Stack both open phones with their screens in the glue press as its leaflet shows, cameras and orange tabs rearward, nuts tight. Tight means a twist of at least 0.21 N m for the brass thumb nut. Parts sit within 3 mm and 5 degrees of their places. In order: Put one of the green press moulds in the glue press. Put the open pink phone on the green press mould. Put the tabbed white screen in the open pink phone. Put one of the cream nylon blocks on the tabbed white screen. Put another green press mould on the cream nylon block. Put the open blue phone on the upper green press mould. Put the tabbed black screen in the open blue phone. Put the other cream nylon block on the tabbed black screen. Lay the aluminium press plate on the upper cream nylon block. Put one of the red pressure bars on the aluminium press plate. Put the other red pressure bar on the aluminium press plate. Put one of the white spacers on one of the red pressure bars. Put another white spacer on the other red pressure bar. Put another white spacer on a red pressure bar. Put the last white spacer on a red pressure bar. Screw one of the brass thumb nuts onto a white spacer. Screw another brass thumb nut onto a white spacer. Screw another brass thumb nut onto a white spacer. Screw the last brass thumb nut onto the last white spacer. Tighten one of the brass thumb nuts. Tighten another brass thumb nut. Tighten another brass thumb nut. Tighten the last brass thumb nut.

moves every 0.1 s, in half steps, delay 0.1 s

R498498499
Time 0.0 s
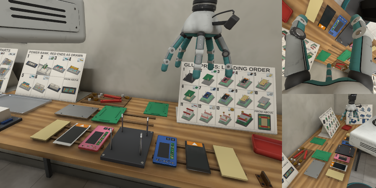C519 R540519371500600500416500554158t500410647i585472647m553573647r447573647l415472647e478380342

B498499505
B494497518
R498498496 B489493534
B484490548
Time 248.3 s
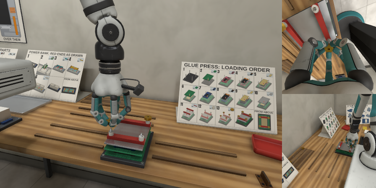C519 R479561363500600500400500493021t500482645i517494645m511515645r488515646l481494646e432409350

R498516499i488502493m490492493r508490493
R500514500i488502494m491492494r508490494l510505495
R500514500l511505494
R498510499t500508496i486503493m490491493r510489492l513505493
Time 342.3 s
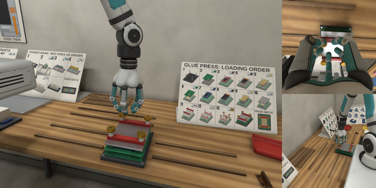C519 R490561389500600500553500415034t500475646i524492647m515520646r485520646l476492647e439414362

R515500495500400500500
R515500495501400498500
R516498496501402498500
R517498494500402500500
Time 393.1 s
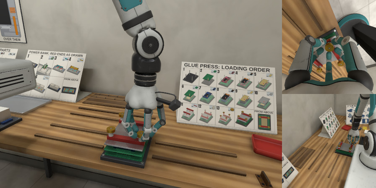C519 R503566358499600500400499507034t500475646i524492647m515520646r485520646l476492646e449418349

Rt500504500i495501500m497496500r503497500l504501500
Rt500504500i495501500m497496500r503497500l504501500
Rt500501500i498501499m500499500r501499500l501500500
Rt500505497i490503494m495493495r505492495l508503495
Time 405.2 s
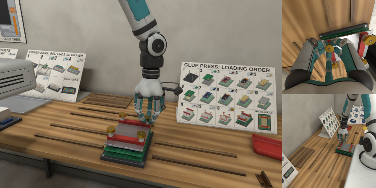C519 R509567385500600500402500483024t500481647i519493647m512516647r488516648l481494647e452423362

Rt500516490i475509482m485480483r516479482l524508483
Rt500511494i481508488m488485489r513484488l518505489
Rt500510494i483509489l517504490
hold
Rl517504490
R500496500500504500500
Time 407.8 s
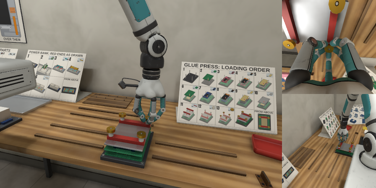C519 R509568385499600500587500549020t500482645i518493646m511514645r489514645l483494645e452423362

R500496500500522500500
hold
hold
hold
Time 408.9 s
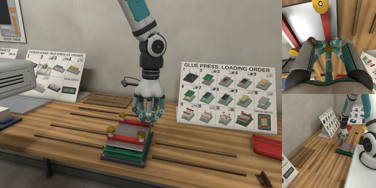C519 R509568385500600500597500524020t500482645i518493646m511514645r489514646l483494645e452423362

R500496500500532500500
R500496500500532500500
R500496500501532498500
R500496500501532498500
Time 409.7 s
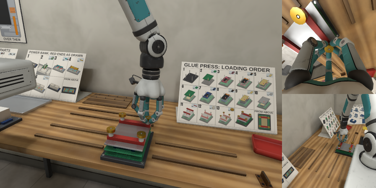C519 R509568385500600500597500477020t500482645i518493646m511514645r489514645l483494645e452423362

hold
R500496500501514498500
R500496500501528498500
R500496500500534500500
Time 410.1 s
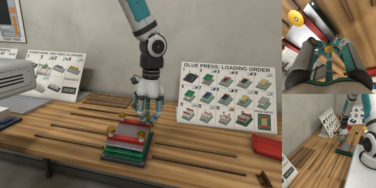C519 R509568385500600500595500469020t500482645i518493646m512513645r490515645l483495645e452423362

R502496501500534500500i474515481m481482483r515479484l526501483
R501496503498532499500i474512481m479483483r513479484
R502496501498532499500
R502496501501534498500m477484483r511476484l522508486
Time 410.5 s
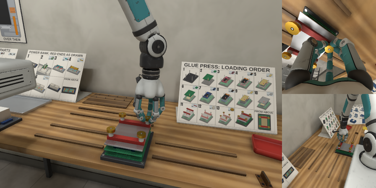C519 R508568385500600499585500447021t500482645i517495645m514512645r493517646l485490644e452423362

R502496501501534498500
R503496499500534500500i477513482m475486483r508474483l522507485
R501496498500532500500i479514483m475487483r508472482l525506483
R499496497501520498500
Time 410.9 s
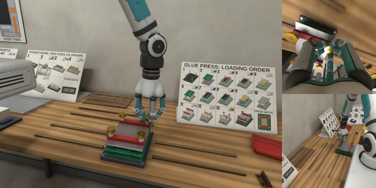C519 R509568386500600500569500428020t500483645i514493644m514510645r494518646l482494645e452423363

Ri481516485m475490484r506471482l528503483
Rm474490484r505470482l528502483
hold
Rt501515490i482517485m473491483r504469481l528501482
hold
R499496495500504500500t501512493i485510489m479491487r505475485l522501487
R499496495500518500500t500504498i495505497m494497497r502492497l508501497
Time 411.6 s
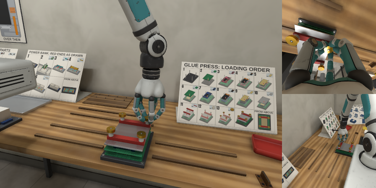C519 R509568386500600500565500424019t500483644i514493644m514509644r494518646l481494645e452423363

R498496496501534498500t500499500i501500500m500501500r500501500l500501500
R498496496501540498500l500499500
R499494497500536500500m499502500r498500500l500498500
R499482497500516500500t500500499i501502500m499502500r498500500l500498500
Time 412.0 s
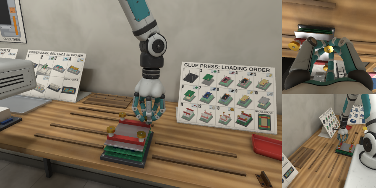C519 R509567385500600500546500411024t500481645i516490645m517510645r495521646l479496646e452423362

R497468498500490500500t500498499i502502499m501503499r497501499l499498499
R492470498500454500500i502501499m501502500r497501500l499499499
R488480500500422500500t500497501i504500500m501504501r495502500
R482488503500404500500t500497502i505500502m499506502r495500501l499499501
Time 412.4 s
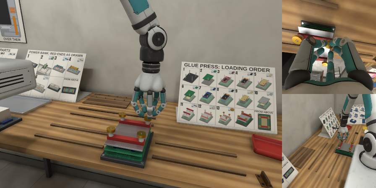C519 R508562385500600500563500422027t500479644i518492645m517513644r492521646l478493645e449420361

R478492506500398500500t500497502i505500502m499506502r495499501l499499501
R476498504500396500500m499505501
R475500503500396500500
R476498504500396500500t500499500m499502500
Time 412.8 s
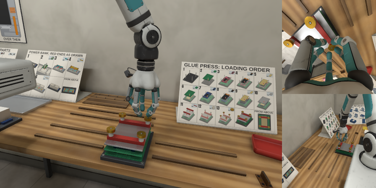C519 R504561386500600500599500489033t500476646i523492646m515519646r486521647l477492646e446418361

R475498503500396500500i501500500l499500500
R475498503500396500500
R476498504500396500500
R476498504500396500500
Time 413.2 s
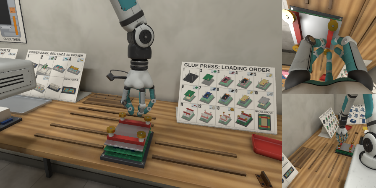C519 R498561388500600500577500564034t500475646i523492646m515520646r486521647l476492646e443417362

R475500503499396502500
R476498504500396500500
R476498504500396500500
R476498502500396500500
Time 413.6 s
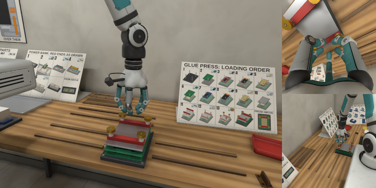C519 R493561389500600500507500600034t500475646i524492646m515520646r486521647l476492646e441415362

R477498503500396500500
R476500504500396500500
R476500504500396500500
R477502503500396500500
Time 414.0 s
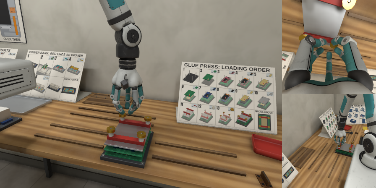C519 R488561390500600500433500574034t500475646i524492646m515520646r486521647l476492646e438414363

R482508503500396500500
R487514502500398500500
R493518500500408500500
R498516499500422500500
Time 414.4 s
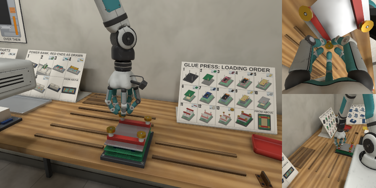C519 R485564391500600500400500505034t500475646i524492646m515520646r486521647l476492646e438414364

R501514498500446500500
R499512497500470500500t500501500i499501500m499499500r501497499l502500500
R498508499500488500500t500504500i496502500m497496500r503495499l504501500
Rl504501500
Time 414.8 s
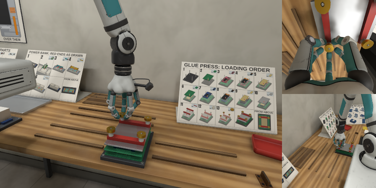C519 R485567390500600499405500470032t500476646i523492646m514520646r486519647l477492646e440416365

Rt500504500i495502500m497496500r503496500l505501500
Rt500504500i496501500m498496500l505501500
Rt500503498i494502497m496494497r503495497l506502497
Rt500511494i484505490m489485490r510486490l515505491
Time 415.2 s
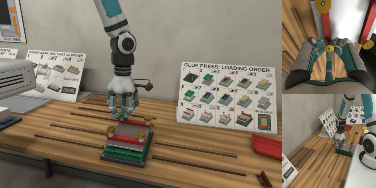C519 R485567391500600500405500470025t500480647i519494647m512517647r488516647l481494647e441416365

Rt500518489i475508482m484477481r516478482l524508483
Rt500519489i474509482m484477481r516478482l525509483
Rt500515491i479507486m487481485r513482486l520508487
Rt500512494i483506490m490484489r510485490l515507491
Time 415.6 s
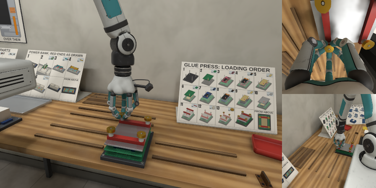C519 R485567391500600499405500470021t500481645i518494645m510516646r490515645l483494645e441416365

Ri483506489l515507490
Rr510485489
Rt500512493
hold
R501494498
hold
Ri481506488m490481487r511483488l517507489
Rt500515491i479507486m488479485r513481486l519508487
Rt500517490i476507484m487477483r514479484l522509485
Rt500517489i475508483m486476481r515478482l523509484
R499494497501526498500
R499494497501570498500
R501494498500596500500
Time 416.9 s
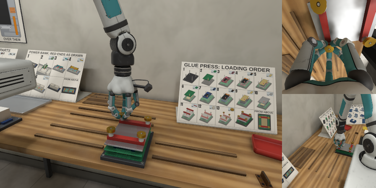C519 R485567391500600500401500485021t500481645i517494645m510516646r490515645l483494645e441416365

R501494498500602500500
R499494497500602500500
R499494497500604500500
R499494497500604500500
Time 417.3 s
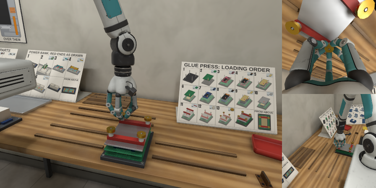C519 R485567391500600500419500559021t500482645i517494645m511516646r490515645l484494645e441416365

R499494497501602498500
R499494497501602498500r514478483l522510485
R499494497500604500500
R498494499500604500500
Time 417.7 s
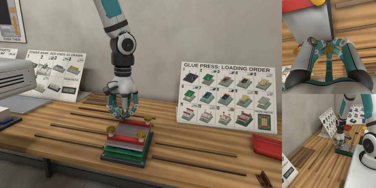C519 R485567391500600500486500599021t500482645i518494645m511515646r490515645l484494645e441416365

R498494499500602500500
R498494499500584500500
R498494499500558500500
R498494499500542500500
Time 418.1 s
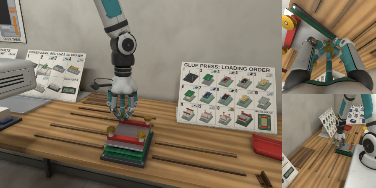C519 R485567390500600500552500586021t500481645i517494645m511515646r490515645l483494645e441416365

R498494499500536500500t500515491i479508486m489479485r511481486l518508487
R498494499500536500500t500512494i483507490m492482489r508484490l514507491
R498494499500536500500
R498494499501536498500
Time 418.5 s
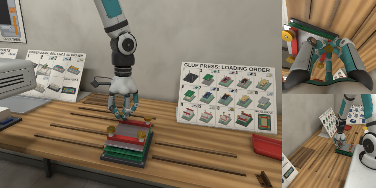C519 R485567390500600500574500567021t500481645i518494646m511515646r490515645l483494645e441416365

R498494499501536498500t500514492i482509488m489482488r509483489l516506490
R498494499500526500500t500516491i480511486m486481486r509480487l519505488
Rt500518489i478513483m484480483r510477483l522504485
Rt500518489i477514483m482480483r510475483l524503485
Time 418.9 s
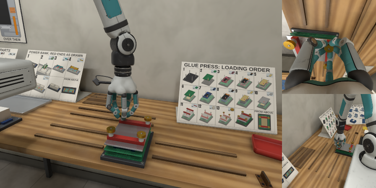C519 R485567391500600500587500549021t500481645i516491645m513513645r492516645l482497645e441416365

Ri478515483r509475483
Rm482481483r509474483l524502485
hold
Ri479516484r508474483l525501485
hold
Ri479517483m481482483l525501484
Ri479518483r507473483l525500484
Ri479516484m483482484r508475483l524502485
R499494497500512500500t500509496i489507494m491491494r505488494l512500494
R499494497500528500500t500499500i500499500m500499500r501500500l500501500
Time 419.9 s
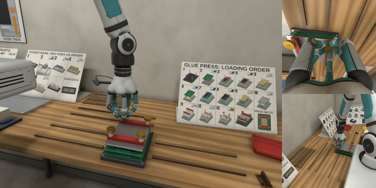C519 R485567391500600500587500550020t500481645i516492645m512513645r492516645l482496645e441416365

R499494497500538500500m500501500r499500500l500499500
R498494499500540500500t500501500i499502500m498500500r499498500l501499500
R498486499500530500500t500501499i499503499m498500499r499498499
R498472499i500503499m499500499r499499499l501499499
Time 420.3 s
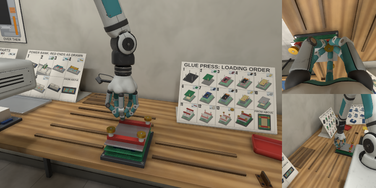C519 R485567390500600499596500527024t500479646i517489646m514514646r492518646l480497646e441416365

R498450499t500496499i503501498m501503499r498502499l498498499
R498430499t500491501i509499500m505509500r493507500l492496500
R499418497t500488501i512498501m506511501r491509501l489495501
R501414494t500492501m505509501l491496501
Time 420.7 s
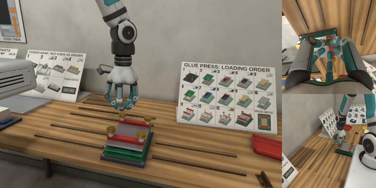C519 R485556391500600500598500522029t500476645i520491645m514517645r489519645l479495645e433411361

R508416486500502500500i506500501r495504501l494497501
R520420479
R532432466m500502500
R545448452
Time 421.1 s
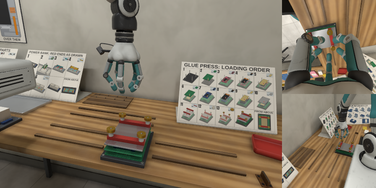C519 R487538388500600500598500521048t500468646i530490646m519525646r482526646l470490646e422405353

R553462443i501500500
R557468441
R548474447500500500500
R537480457
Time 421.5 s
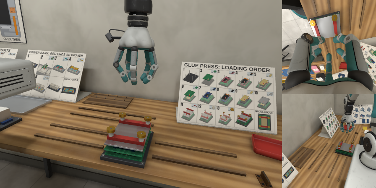C519 R498528376500600500598500521048t500468646i531490646m519526646r481526646l469490647e421405349

R523486474
R511494490
hold
hold
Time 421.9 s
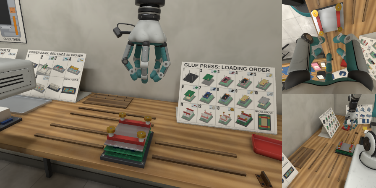C519 R504525370500600500598500521048t500468646i531490646m519526646r481526646l469490647e423405348

R497498501
hold
hold
R497500501
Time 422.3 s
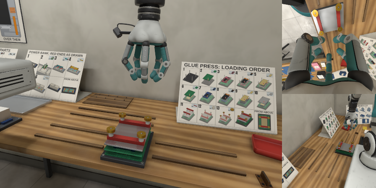C519 R504525370500600500598500521048t500468646i531490646m519526646r481526646l469490647e423405348

hold
hold
hold
hold
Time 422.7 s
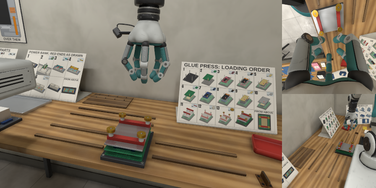C519 R504526370500600500598500521048t500468646i531490646m519526646r481526646l469490647e423405348

hold
hold
hold
hold
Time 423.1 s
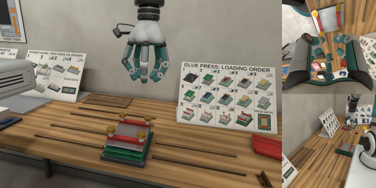C519 R504526370500600500598500521048t500468646i531490646m519526646r481526646l469490647e423405348

done
